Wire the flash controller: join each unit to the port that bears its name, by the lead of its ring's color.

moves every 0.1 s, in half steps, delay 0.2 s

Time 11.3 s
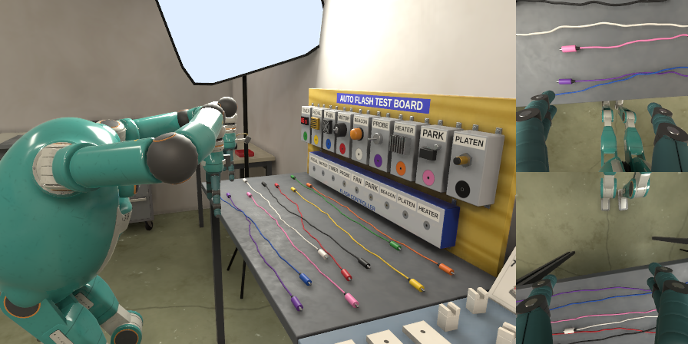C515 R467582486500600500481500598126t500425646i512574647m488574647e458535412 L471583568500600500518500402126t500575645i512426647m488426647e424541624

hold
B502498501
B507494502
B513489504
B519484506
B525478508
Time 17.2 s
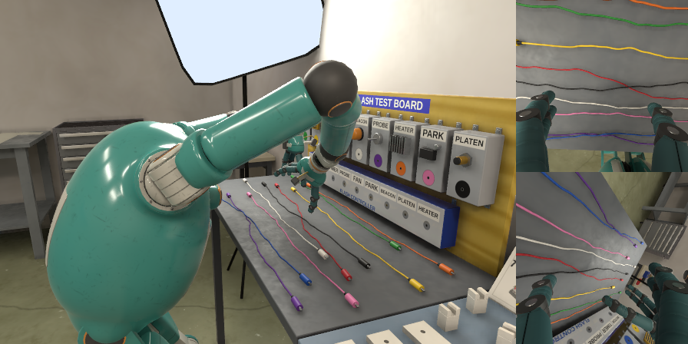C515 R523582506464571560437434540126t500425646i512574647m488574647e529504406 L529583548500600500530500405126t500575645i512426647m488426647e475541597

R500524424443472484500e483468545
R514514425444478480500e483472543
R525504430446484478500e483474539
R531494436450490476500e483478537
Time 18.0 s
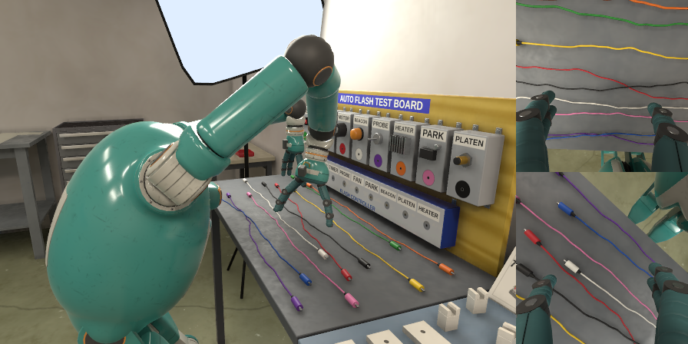C515 R528587475481596480413492548126t500425646i512574647m488574647e522492424 L529583548500600500530500405126t500575645i512426647m488426647e475541597

R522482474479500484500e489490515
R517486483485500489500e493494511
R511492489491500493500
R504496496496500496500
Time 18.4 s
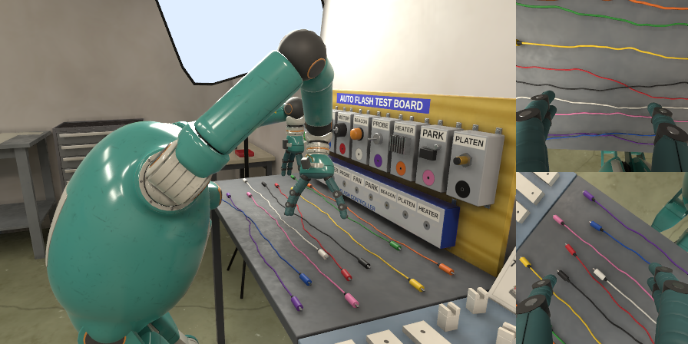C515 R534583467494592462413514547126t500425646i512574647m488574647e519489428 L529583548500600500530500405126t500575645i512426647m488426647e475541597

hold
hold
R504502500500498502500t500501500i500499500m500499500e508508497 L502502504t500498500i500502500m500502500
R508502499498494502500t500510500i500490500m500490500e512514497 L503502508504498498500t500490500i500510500m500510500e494488500
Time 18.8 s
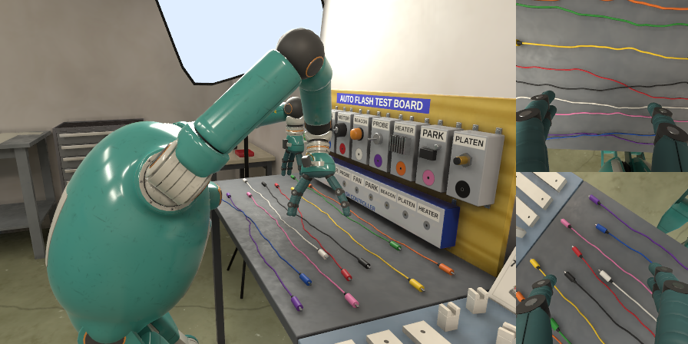C515 R535582466496591460413517547126t500425646i512574647m488574647e518489429 L529583548500600500530500405126t500575645i512426647m488426647e475541597

R514504499496492502500t500512500i500488500m500488500e516518499 L505502514506496498500t500488500i500512500m500512500e494480502
R520504499494488502500t500511500i500489500m500489500e518522503 L507502520508494495500t500489500i500511500m500511500e494482502
R530506498490484505500t500508499i500490499m500490499e523528506 L510506525512490493500t500492500i500511500m500511500e494490502
R534508497488480505500t500506500i500489500m500489500e527534508 L512506531516490493500t500494500i500511500m500511500
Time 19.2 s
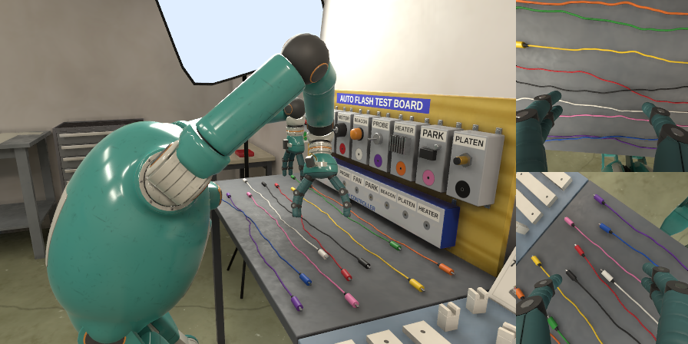C515 R538583466497591458411517542111t500435646i512563647m488563647e521491429 L530583551501600503532502405112t500565646i512436647m488436647e474539597

R536510495488478505500t500506500i500489500m500489500 L515506535516490493500t500494500i500511500m500511500
R538508495488476507500t500506500i500488500m500488500 L515508535516488493500t500494500i500511500m500511500
R538506497486476507500t500507500i500489500m500489500 L513508537516488493500t500493500i500511500m500511500
R538508497486476505500t500508500i500489500m500489500 L515506537515488491500t500493500i500511500m500511500
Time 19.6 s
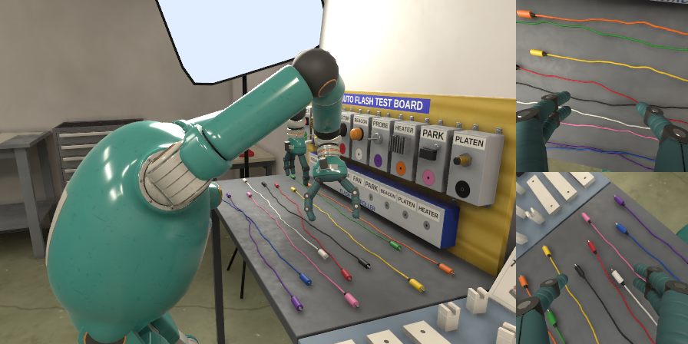C515 R545584465500587450405516527091t500443646i512551647m488551647e526497431 L533584558506599514540510409091t500557646i512449647m488449647e473537598

R538508495486474505500t500508500i500488500m500488500 L515506535517488491500t500492500i500511500m500511500
R538508495486474507500t500509500i500488500m500488500 L514508533518488493500t500491500i500512500m500512500
R538508495486474507500t500509500i500488500m500488500 L514508533518488493500t500491500i500512500m500512500
R538508495486474505500t500509500i500488500m500488500 L513508535517488491500t500491500i500512500m500512500
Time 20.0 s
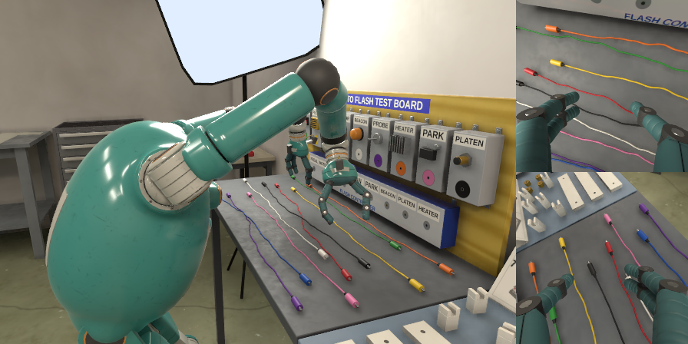C515 R554585464506581442401512506069t500452646i512538647m488538647e528502435 L536586566510596527549519415070t500548646i512462647m488462647e473537598

R538508497486474505500t500510500i500488500m500488500 L513508537517488491500t500491500i500513500m500513500
R538508497486474507500t500512500i500489500m500489500 L513508537518488493500t500489500i500511500m500511500
R538508495486474507500t500512500i500494500m500494500 L515508535516488493500t500488500i500506500m500506500
R538508495486474507500t500513500i500496500m500496500 L517508535515488491500t500487499i500504499m500504499
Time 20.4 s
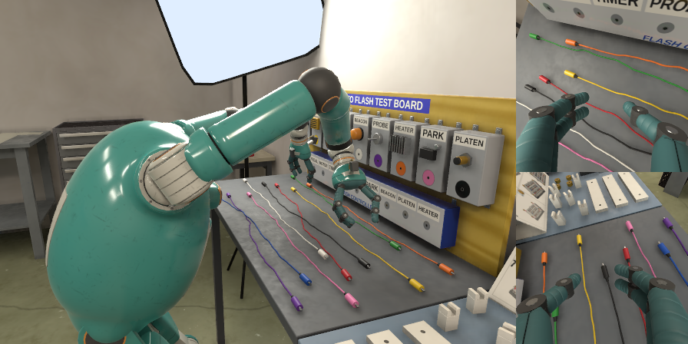C515 R562587463514575436401507486044t500463646i512524647m488524647e529506440 L539588574513591540558526423045t500538646i512476647m488476647e474538598

R538508495486474507500t500506500 L515508535517488491500t500490499
R536508495486474507500t500508498i500492498m500492498 L514508533517490491500t500492498i500508498m500508498
R538508495488474505500t500504500i500499500m500499500 L515508535518488493500t500497500i500501500m500501500
R538508495488474505500t500508497i500495498m500495498 L515508535518488493500t500493498i500504499m500504499
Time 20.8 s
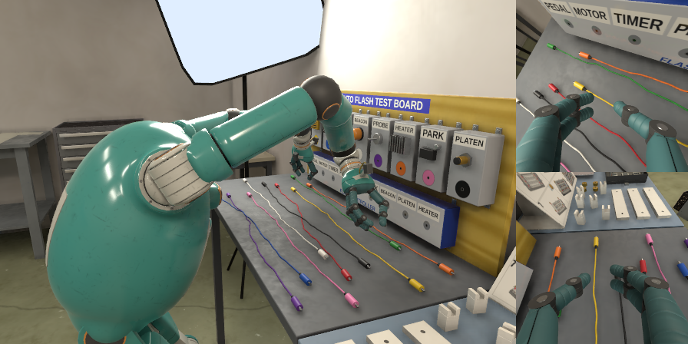C515 R571589462523569432406498467026t500475646i512519647m488519647e531510443 L542589582514584552566531432026t500524645i512481646m488481646e475539597

R538508495486474507500t500516494i500491496m500491496 L515508535517488491500t500483494i500511496m500511496
R538508495486474507500t500501500i500503500m500503500 L515508535517488491500t500499500i500500501m500500501
R538508495486474505500 L515508535516488493500t500504502i500495501m500495501
R538508495486474505500e512520495 L515508535516490493500t500508504i500492503m500492503
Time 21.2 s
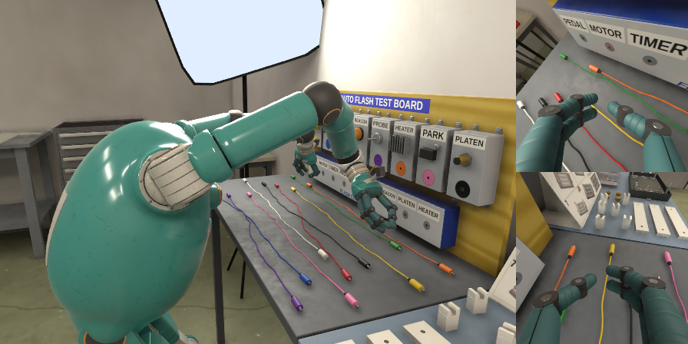C515 R580590461533564431414490449007t500487642i512511644m488511644e531513444 L546591590514576564574535443007t500513642i512489644m488489644e476540596

R536508495486476507500t500496502e511520491 L513508537517490491500i500495501m500495501
R536508493486476507500i500501501m500501501e508516493 L515508535517488491500e513506489
R538502495488476505500e507512487 L517504535515488491500
R538506495488476505500e511520485 L515508535516490493500
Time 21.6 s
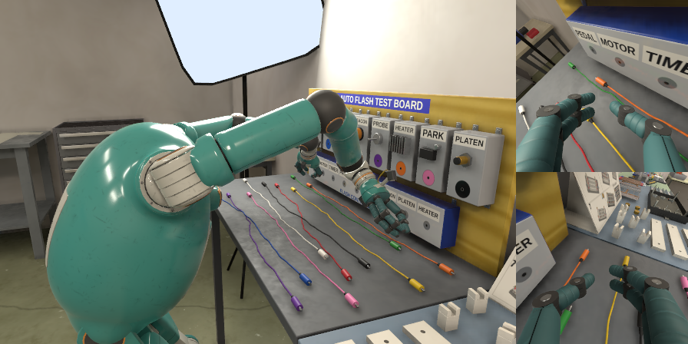C515 R588592460543559432426479436021t500481645i512518646m488518646e533517444 L549593598512567574581536454021t500520646i512482647m488482647e478543595

R538514493488476507500 L511516535514490495500
R538508495488478507500 L512512531514490493500
R531512492490480505500e509516489 L508516527512492493500
R527516490492484503500e513524481 L506518524508496495500e510498493
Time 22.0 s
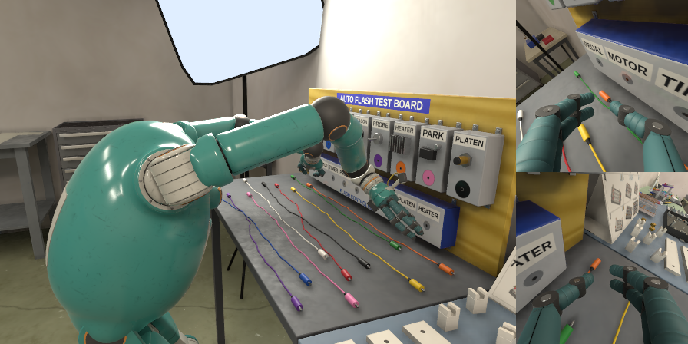C515 R597593459552555435440470426021t500480646i512518647m488518647e535521442 L552594606509557581586536465021t500520646i512482647m488482647e481544592

R521522486494490502500e511524483 L501522518
R515524487496492502500 L499520514
R509524489 L497522512500500500500
R503524490 L497518510
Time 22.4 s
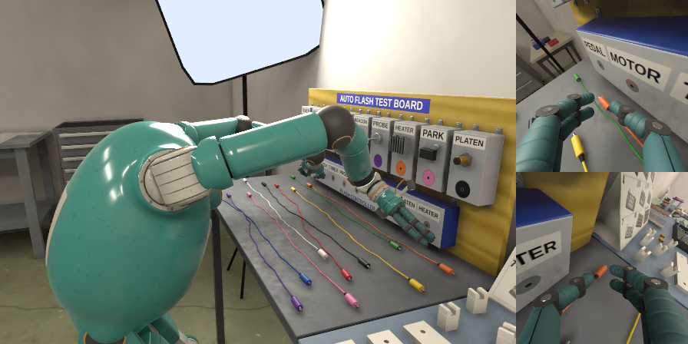C515 R602597457557553438449464422021t500480646i512518647m488518647e537525439 L553598611508553584588536469021t500520646i512482647m488482647e483545591

R503516492 L496512506
R502508496 L498506502
R500504498 L500504500
L500502500
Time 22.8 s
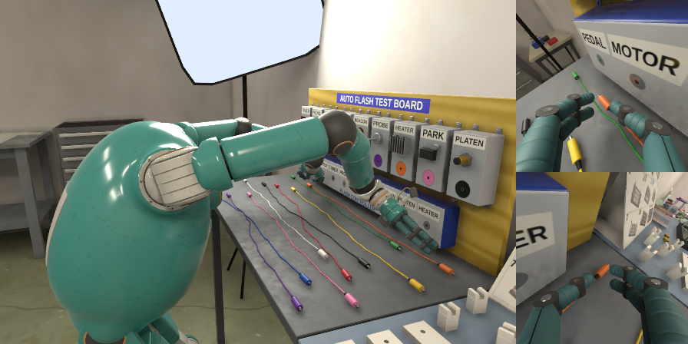C515 R603602455558553438450464421021t500480646i512518647m488518647e538528438 L552602613508553584588536469021t500520646i512482647m488482647e482547591

hold
hold
R504502496t500498500i500503500m500503500 L500502504t500502500i500498500m500498500
R507504489 L501504510
R514506479t500498500 L501508520500498500500t500502500i500498500m500498500
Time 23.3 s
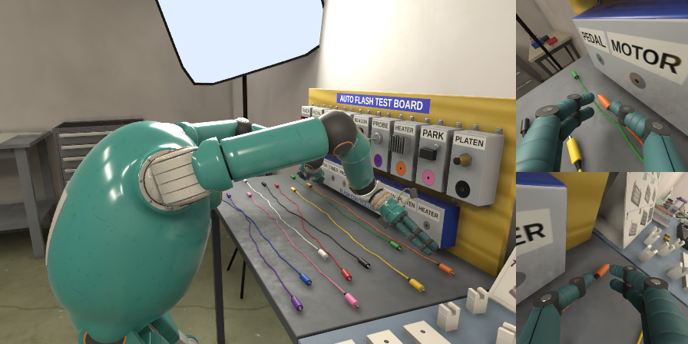C515 R603602455558553438450464421021t500480646i512518647m488518647e538528438 L552602613508553584588536469021t500520646i512481647m488481647e482547591

R518508471500500498500e508514475 L502510526
R520512468e510520469 L502512528
R518514473e508520477 L502514526
R513516483e505516490 L501516518
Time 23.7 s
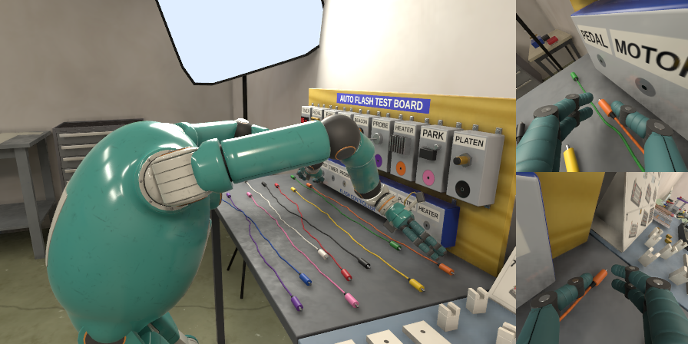C515 R607604450558553438449464421026t500478646i512521647m488521647e539530435 L553604617507553584589536470025t500522646i512479647m488479647e482548592

R510518493e502514500 L503516508
R506522500 L504520502
R504518504500502500500 L504516502
R500514506 L500516500
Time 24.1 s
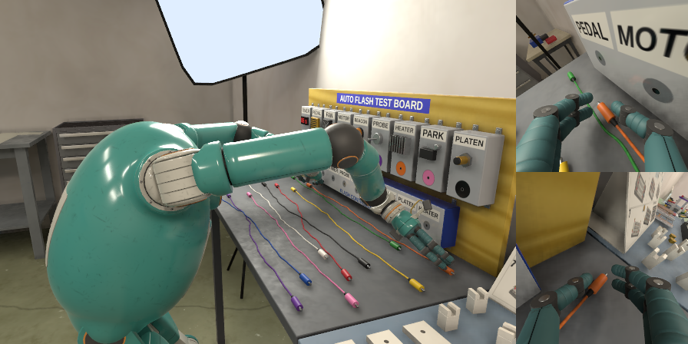C515 R609608447559553438450464421026t500478646i512521647m488521647e540533432 L553608621507553584588536470026t500522646i512479647m488479647e481550592

R498506506500502500500 L500508500
R498504504 L502504500
Rt500498500
Lt500501500
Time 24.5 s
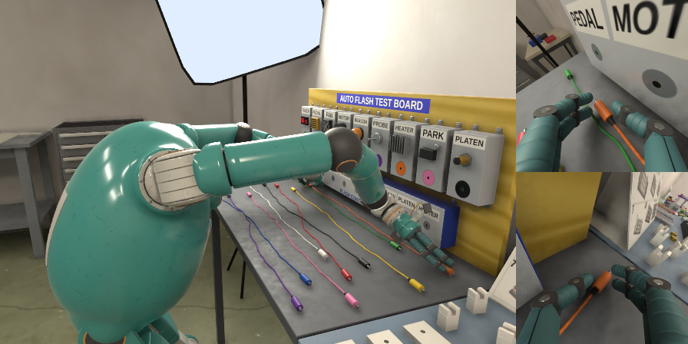C515 R610609447558552437448464422025t500479645i512521647m488521647e540536434 L553610621507553584589535470025t500521646i512479647m488479647e482552591

Rt500497501
Rt500502501i500495500m500495500 Lt500497500i500504500m500504500
R498506504t500503501 L502504498t500496500i500505500m500505500
R498510504502500502500t500504501i500495500m500495500 L504508494i500505500m500505500
R498512502t500505500i500494500m500494500 L504510496t500496500i500505500m500505500
R498514500t500505500i500494500m500494500 L502510498500500502500t500497501i500505500m500505500
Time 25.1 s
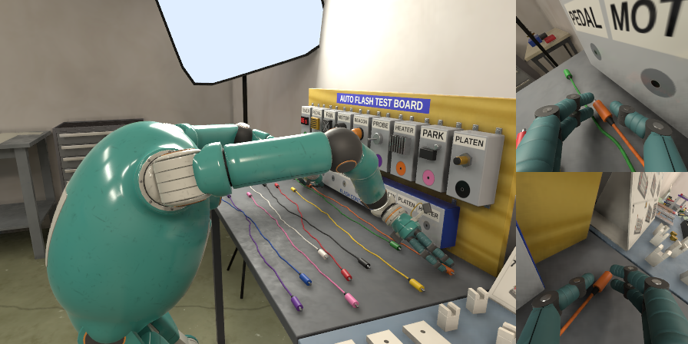C515 R610610448558552437448465422020t500481645i512518647m488518647e540536434 L554610621508553584589535470020t500519645i512482647m488482647e482552591

Rt500505500i500494500m500499500 L500510498t500497501i500505500m500501500
R498512498t500498500i500494499 L498512500t500502501i500505500
R498512498i500494500 Li500505500
Ri500495500 Li500505500
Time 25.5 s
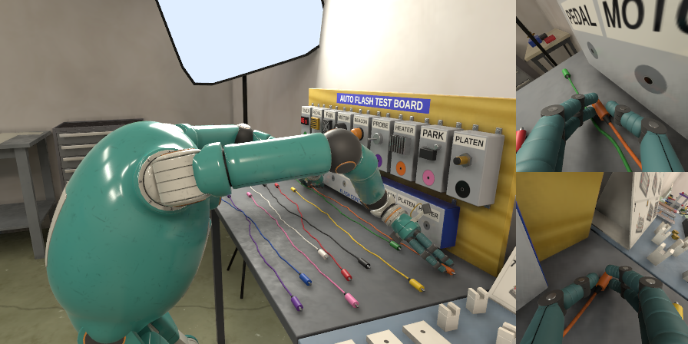C515 R610610448558553438448466422010t500487645i512512647m488516648e540537434 L554611620508553585589535470011t500514645i512487647m488484648e483553590

Rt500497501i500495500 Li500505500
Rt500509497i500493496m500489496 Li500506500
Rt500521490i500485491m500480491 Li500506500
Rt500529483i500479487m500473487 L498510500i500506500
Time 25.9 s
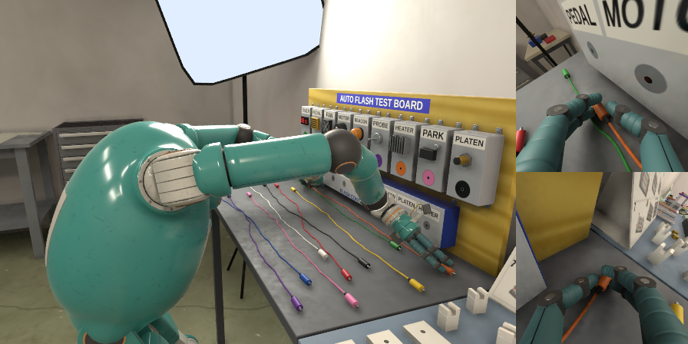C515 R610610448558553438448466422008t500487644i512506647m488517647e541537434 L554611620508552585589535470009t500513645i512493647m488483647e483553590

R496504498t500525485i500484490m500472486 L496506500t500490496i500508495m500512496
R492500499i500486492m500470486 L494502498t500478489i500516490m500521491
R488492497500504502500t500522487m500470485 L488494495500496502500t500470482i500521485m500528486
R482484497500510502500 L483486491500492500500i500518488
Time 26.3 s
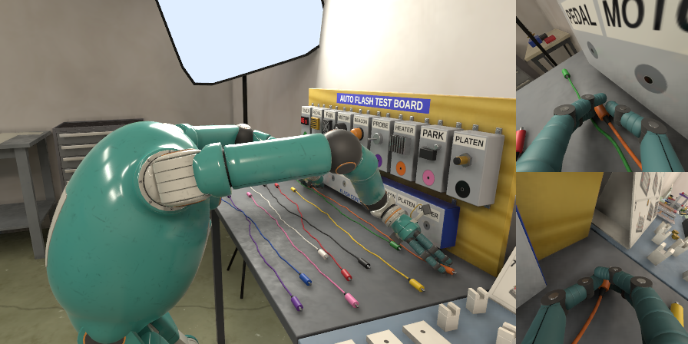C515 R610611448558553438448465422000t500493642i512497642m488516647e541537434 L554611620508553585589535470004t500513644i512500646m488484647e483553590

R478484500500518500500t500519489i500488493m500471486 L481484487500484500500t500477487i500515491m500526488
R474492502500524500500t500514493i500492496m500475489 L479490486500478500500t500484491i500510494m500522490
R478500502500524500500t500508497i500497499m500480492 L485500487500478500500t500489495i500506497m500517493
R484504503500520500500t500506498i500499500m500482493 L491506491500482500500t500492497i500504498m500515494
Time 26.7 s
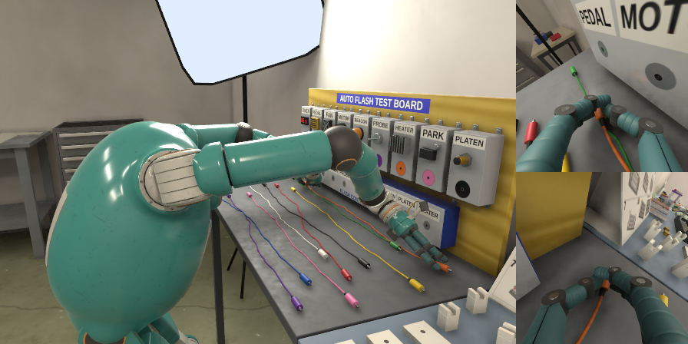C515 R606608448552553434443464426000t500494642i512497642m488516647e540535435 L551609618502553585590536476000t500507642i512504643m488484647e483552590

R496512504500514500500m500483493 L500512496500490500500
R504518504t500508497i500497499m500482493 L506516500500496500500
R506516502 L508514501
R506510502 L506510502
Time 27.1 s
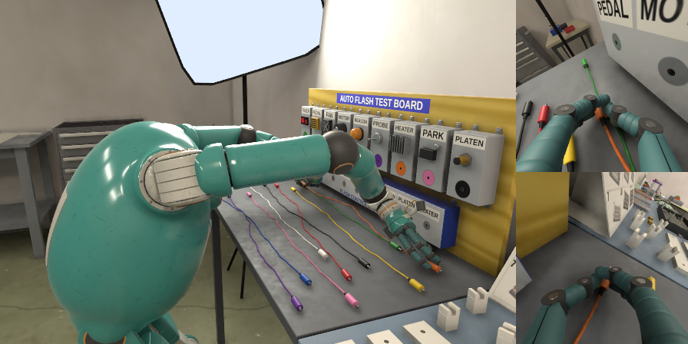C515 R602609448542553427432465435000t500492643i512499643m488516647e540539439 L548610616491553585593536487000t500508643i512503644m488484647e486554587

Lt500490495
Rt500512494i500494497m500479491
Rt500516492i500492495m500477489 Lt500487494i500508496m500518493
Rt500518490i500489494m500474488 Lt500484492i500510495m500521492
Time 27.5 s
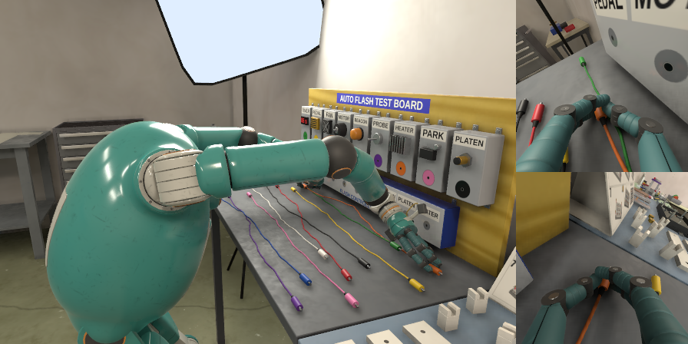C515 R603611448542553426432464436000t500492644i512499643m488516648e540541440 L550611616491553585593536488000t500508643i512503644m488484647e487555585

Rt500515492i500492495m500479491 Lt500483491i500511494m500521491
Rt500505498i500498499m500493498 Lt500490495i500503497m500516493
Rt500498500i500502500m500501500 Lt500503500i500489501m500506497
Rt500497501i500503501m500502500 Lt500511503i500481503m500499499
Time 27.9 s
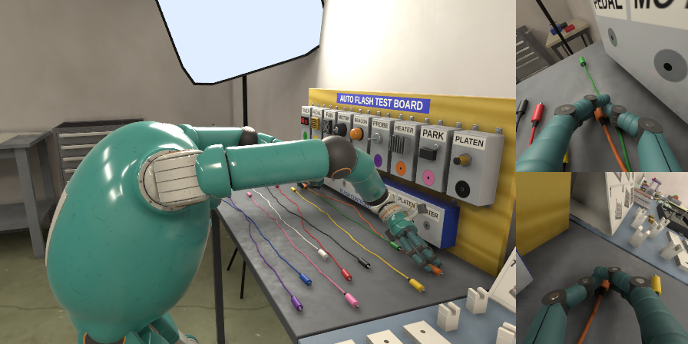C515 R603611448542553426432464436000t500493643i512497643m488516648e540542441 L550611616491552585593536488000t500507643i512503644m488483648e487555585

Rt500496500i500504500m500503499 Lt500513503i500480503m500498499
Rt500495500i500505500m500503499 Lt500513503
Rt500491501i500515502m500505499 Lt500513503i500493501
Rt500488503i500515503m500502500 Lt500513503
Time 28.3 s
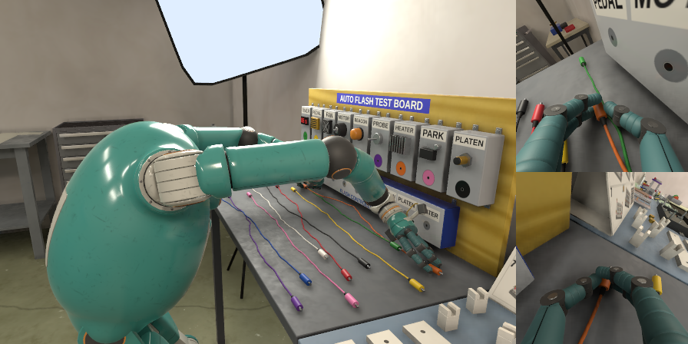C515 R603611449542553426432464436002t500491643i512500643m488519648e540542441 L549611617491552585593536488009t500512643i512488646m488482647e487555585

Rt500487504i500513503m500498500 Lt500513503
Rt500486504 Lt500513503
Rt500486504i500504501
Rt500485504 Lt500513503
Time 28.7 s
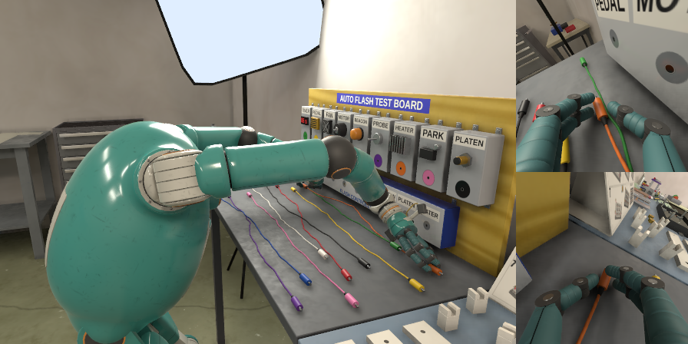C515 R603610448542553426432465436015t500486643i512514645m488522647e540541440 L549611616491552585593535488018t500516644i512482647m488481646e487555585

R504508502t500485504 L504508500498500502500t500513504
R504508500500504502500t500484504 L504508502498496502500
R506506500500510502500 L504506502498492500500
R506506498500512502500t500485504m500499500 L504506504498490500500
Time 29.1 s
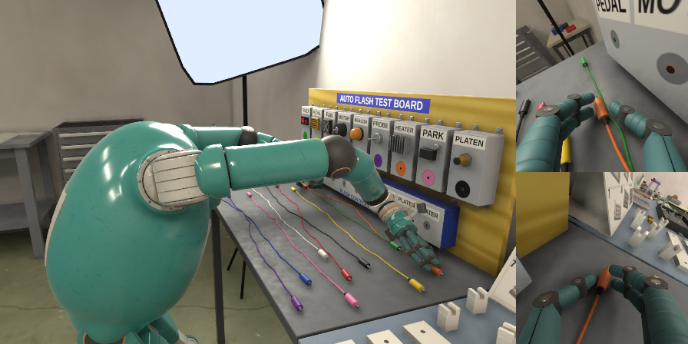C515 R603610448541553426431465436019t500482644i512518646m488519647e540541440 L549610616490552585593536489020t500519644i512482647m488481646e487555585

R504508498500510502500 L504506504498490502500t500512503
R504508498 L504506502498494502500
hold
Rt500489503 L502508502t500510503
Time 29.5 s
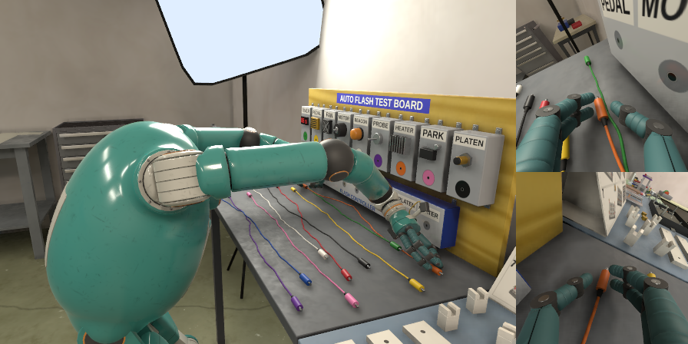C515 R603609448536553423427465442023t500478645i512518646m488519647e539544443 L549610617484553583593536496022t500521646i512482647m488481646e489556583

Rt500490503
R504510500500502502500 L502508502498498502500t500509502
R502512502500506502500t500491502 L504510500498492502500t500508502
R500514504500512502500 L506510496498488500500
Rt500492502 Lt500507502
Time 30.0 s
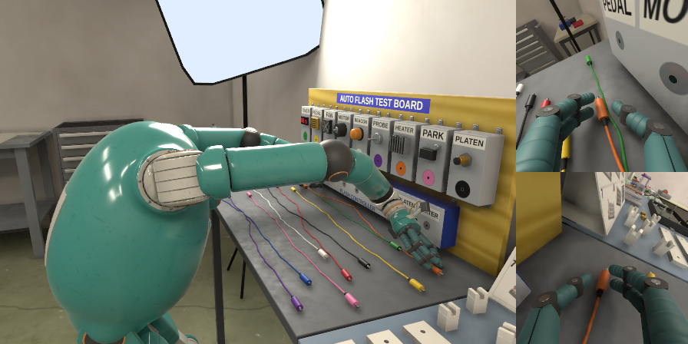C515 R603609448535553423426465443024t500477646i512518646m488518647e539544443 L549610617482553583593536497024t500522646i512482647m488481646e490556582

L504510496498498502500
Rt500492502 Lt500507502
R500512502500500504500t500493501 Lt500506501
Rt500494501 Lt500505501
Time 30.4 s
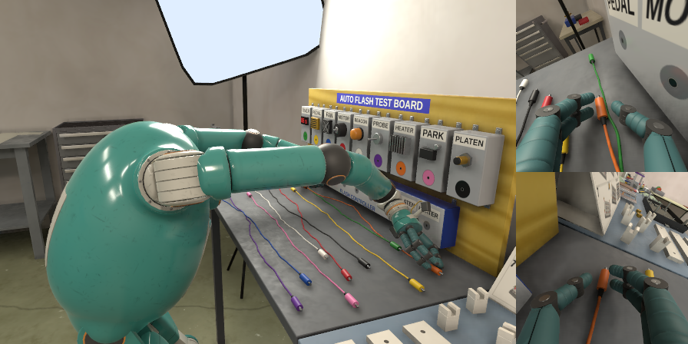C515 R603609448531553421423465447024t500477646i512518646m488518647e538547446 L549610616478553582594535502023t500522646i512482647m488481646e492557579

hold
Rt500495502 Lt500505501
Lt500504501
R498512502t500501501i500496500m500495499 Lt500498501i500504500m500504500
R496516502500498504500t500505500m500494500 L502512494498502502500t500495500i500505500m500505500
R494518502500498506500t500506499i500495500 L501516492t500494500i500505500
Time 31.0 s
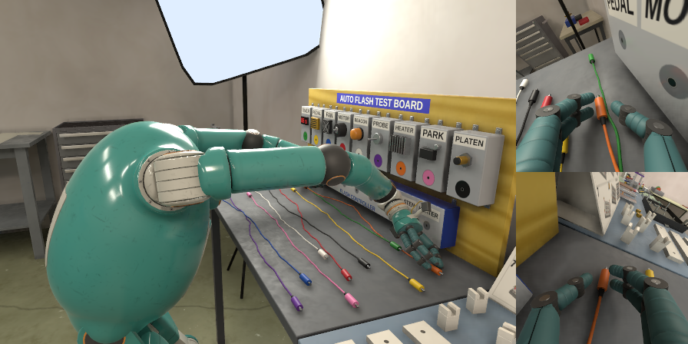C515 R603609448531553421423465447023t500478646i512518646m488518647e538547446 L549610616478553582594535502023t500521646i512482647m488481646e492557579

R494520502t500506500i500495500m500495500 L500516494498502502500t500494500i500505500m500505500
R496520500t500504500i500495500m500494499 L498516498t500495500i500505500m500505500
R496520500t500500501i500495500m500499499 L498518500t500501500i500505500m500501500
R496522498t500497501i500495500 L498518500i500505500
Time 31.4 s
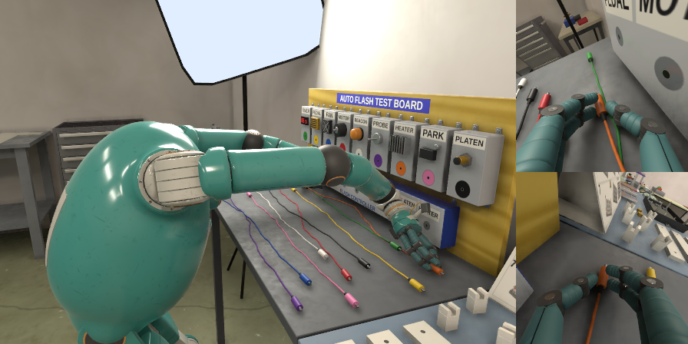C515 R603610449531553421423465446009t500487645i512512646m488514647e538548446 L550611615479553582594535501009t500513645i512487647m488485647e492557578

Ri500495500 Li500505500m500501499
Ri500495500 Li500505500
Rt500509496i500493496m500490496 L498518498i500506500
Rt500520490i500485491m500480491 Li500506500m500501500
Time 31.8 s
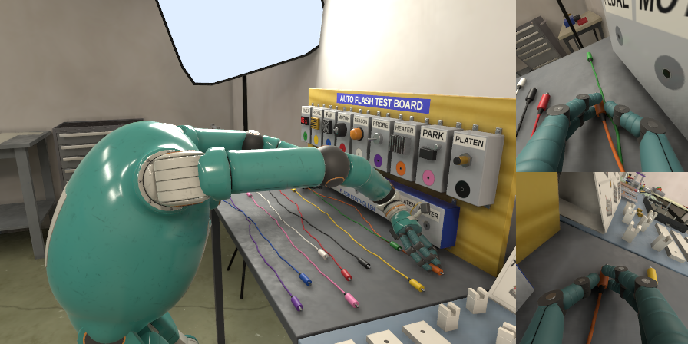C515 R603610449531553421423465446006t500488644i512507647m488515647e538548447 L550611615479553582594535501006t500512644i512493647m488485647e492558578

Rt500528483i500480487m500473487 Lt500497500i500504498m500505499
Rt500526484i500484490 Lt500485493i500513492m500515494
Ri500487493 Lt500475486i500520487m500525489
Rt500524485 Lt500473483i500520487m500527487
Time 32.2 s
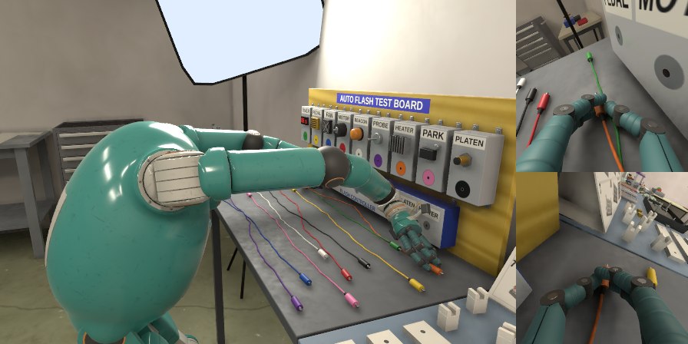C515 R603611449531553421424464447000t500492642i512497641m488514646e538548447 L550611615479553582594535501002t500511644i512499646m488485647e492558578

hold
hold
Li500516490
L498516498t500476485
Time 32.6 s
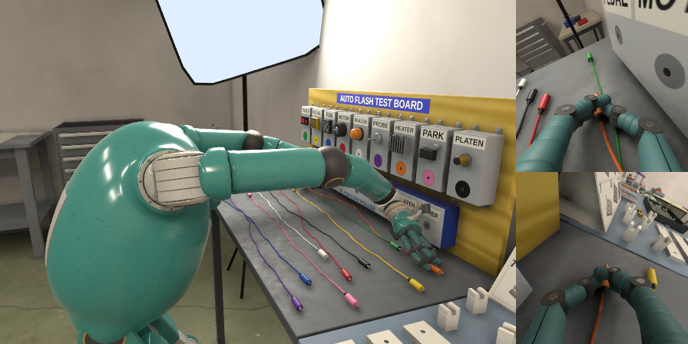C515 R603611449530553421424464447000t500493642i512497642m488514646e538548447 L550611615479552582593536501000t500507642i512504643m488485646e492558578

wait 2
R494516500 L498514498
R494512500 L498508498
R496502500 L498500496
R496492502 L500488496
R496476506 L502474494
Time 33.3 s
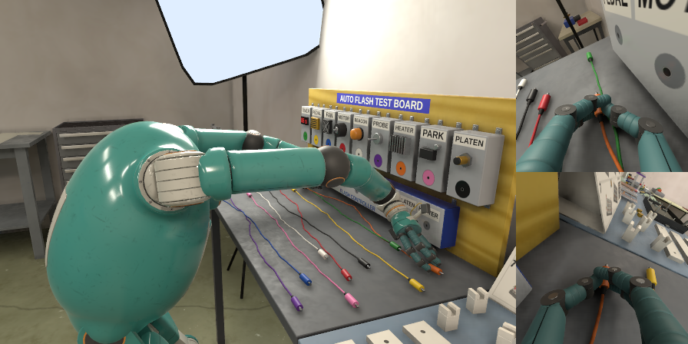C515 R603611449530553421424463446000t500493642i512497642m488515646e538548447 L550611615478553582593536501000t500507642i512504643m488485646e492558578

R497464508t500519490i500491495m500475489 L501466492t500481489i500512493m500523490
R495474508t500513494i500496498m500479492 L501474492t500486493i500508496m500519493
R496484506t500507497i500499500m500484494 L502484494t500492496i500504498m500514495
L500494496i500504498
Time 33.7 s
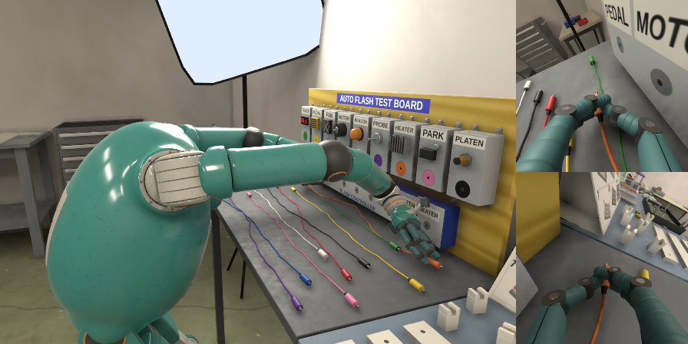C515 R602606450530554421424463446000t500493642i512497642m488515647e538544446 L550606614479553582593536501000t500507642i512504643m488485647e492554579

R500500500t500509496i500499499 Lt500490496
hold
hold
hold
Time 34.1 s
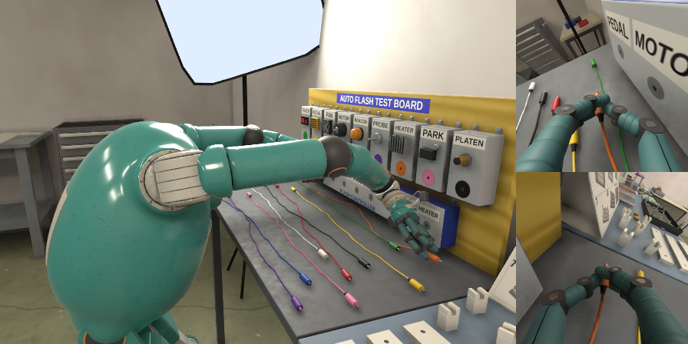C515 R602603451530554421424464446000t500492643i512499643m488515647e538542446 L550604613479553582593536501000t500508643i512503644m488485647e492553579

hold
R500506500 L500506500
hold
hold
